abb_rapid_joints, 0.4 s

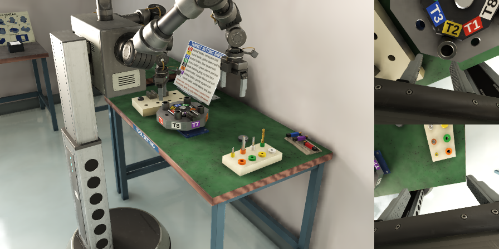R joints -19 137 10 128 -50 25 150, 384 -426 352, 0 0 -100, 0 -100 0, 110. L joints 94 13 -113 128 -70 -11 -22, 362 111 141, 0 0 -100, -70 -72 0, 53. Torso joints 814. Base. Camera -513 -1501 889, 48 75 -45, 84 -54 0
T_ROB_R: MoveAbsJ [-18.7,136.7,10.1,128.3,-49.9,24.6,149.7], vmax, fine, tool0;
T_ROB_R: g_MoveTo 110.0;
T_ROB_L: MoveAbsJ [93.5,12.5,-113.5,127.9,-69.5,-11.1,-21.5], vmax, fine, tool0;
T_ROB_L: g_MoveTo 53.0;
Set_torso [814.5];
Set_base [0.0,0.0,0.0];

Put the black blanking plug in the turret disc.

T_ROB_R: MoveAbsJ [-19.0,136.4,9.9,128.5,-49.8,24.0,149.7], vmax, fine, tool0;
T_ROB_L: MoveAbsJ [94.6,32.8,-119.0,136.8,-68.2,-16.3,-20.7], vmax, fine, tool0;
Set_torso [817.9];
